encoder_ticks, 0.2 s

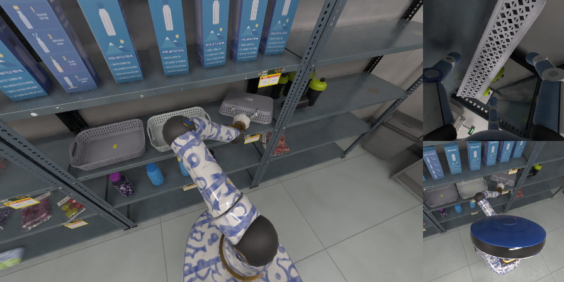R joints -26 65 -57 115 11 -42 48, 642 -280 463, 77 -59 -25, 20 -16 97, 126, tips 0 -71 147, 61 35 147, -62 36 146. Torso joints 497. Base. Camera 14 126 1062, 62 -21 -75, -32 -95 0
1754,2793,1401,3353,2171,1567,2599,126,0,-71,147,61,35,147,-62,36,146,497,0,0,2048

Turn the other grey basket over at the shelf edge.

1773,2815,1404,3309,2190,1585,2597,119,0,-66,146,58,33,146,-56,32,146,497,0,0,2048
